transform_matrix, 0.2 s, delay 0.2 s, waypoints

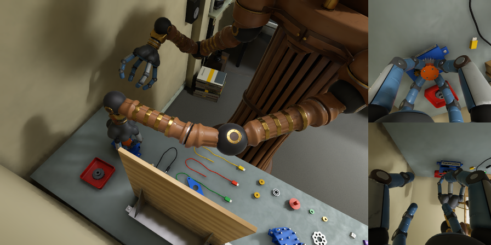R 556 -442 210, 76 23 -61, 13 86 49, 100, tips 0 -60 179, 59 0 179, 0 60 179, -59 0 179. L 730 -252 82, 0 1 -100, -60 80 1, 34, tips 0 27 178, 27 -1 178, -1 -27 178, -27 1 178. Base. Camera 883 231 965, -41 -39 -83, -77 63 9
right matrix: -0.641 0.133 0.756 0.556 0.452 0.861 0.231 -0.442 -0.620 0.490 -0.612 0.210; gripper: 0.100; thumb: 0.000 -0.060 0.179; index: 0.059 0.000 0.179; middle: 0.000 0.060 0.179; ring: -0.059 0.000 0.179
left matrix: -0.799 -0.601 -0.004 0.730 -0.602 0.799 0.008 -0.252 -0.001 0.009 -1.000 0.082; gripper: 0.034; thumb: 0.000 0.027 0.178; index: 0.027 -0.001 0.178; middle: -0.001 -0.027 0.178; ring: -0.027 0.001 0.178
base: 0.000 0.000 0.000

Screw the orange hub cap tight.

right matrix: -0.645 0.141 0.751 0.555 0.453 0.862 0.228 -0.442 -0.615 0.487 -0.620 0.209; gripper: 0.099; index: 0.060 0.000 0.179; ring: -0.060 0.000 0.179
left matrix: -0.990 0.144 -0.001 0.730 0.144 0.990 0.011 -0.252 0.002 0.010 -1.000 0.084; gripper: 0.020; thumb: 0.000 0.004 0.164; index: -0.008 0.000 0.157; middle: 0.000 0.007 0.157; ring: 0.006 0.000 0.157
